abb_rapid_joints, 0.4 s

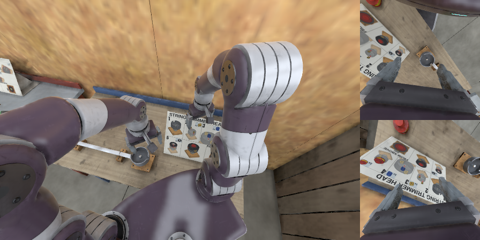R joints 17 2 7 130 0 40 -17, 319 -264 342, 0 0 -100, 0 100 0, 94. L joints -41 6 4 122 0 48 41, 288 -9 370, 0 0 -100, 0 100 0, 94. Torso joints 868. Base. Camera 11 -29 884, 53 -24 -81, -41 -91 0
T_ROB_R: MoveAbsJ [16.6,2.1,7.3,130.5,0.1,40.1,-16.6], vmax, fine, tool0;
T_ROB_R: g_MoveTo 94.0;
T_ROB_L: MoveAbsJ [-41.5,5.6,4.1,122.5,-0.1,47.8,41.5], vmax, fine, tool0;
T_ROB_L: g_MoveTo 94.0;
Set_torso [868.3];
Set_base [0.0,0.0,0.0];

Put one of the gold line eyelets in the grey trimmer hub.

T_ROB_R: MoveAbsJ [16.7,1.8,7.3,130.8,0.1,40.0,-16.8], vmax, fine, tool0;
T_ROB_L: MoveAbsJ [-41.7,5.3,4.1,122.7,-0.2,47.7,41.8], vmax, fine, tool0;
Set_base [39.0,3.3,-3.5];
